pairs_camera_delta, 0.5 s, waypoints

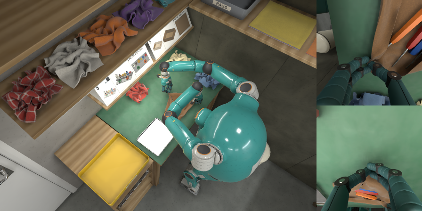R 68 -108 1674, 11 65 75, 62 -64 46, 0, tips 0 -4 143, 12 3 144, -12 8 146. L 281 -36 1646, 13 35 93, -83 -47 29, 0, tips 0 5 147, 12 -8 148, -12 -2 145. Base. Camera 1422, 1 -51 -86

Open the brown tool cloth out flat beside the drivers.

R: position x=+0 y=+0 z=+0 thumb thumb_x=+0 thumb_y=+10 thumb_z=-5 index index_x=+0 index_y=-5 index_z=-2 middle middle_x=+0 middle_y=-10 middle_z=-5 | L: position x=+0 y=+0 z=+0 grip=+20 thumb thumb_x=+0 thumb_y=+15 thumb_z=-1 index index_x=+0 index_y=-11 index_z=-2 middle middle_x=+0 middle_y=-16 middle_z=+2 | base forward=+0 left=+0 turn_left=+0.0
